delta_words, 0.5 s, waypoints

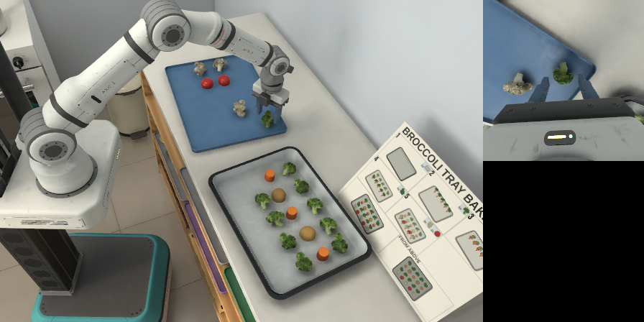R 125 982 996, 0 100 1, 81 0 -58, 58. Base. Camera 1030, 3 78 63, 100 -4 0

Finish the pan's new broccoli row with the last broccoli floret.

R down 23 tipaway 0 close 22 B500500500
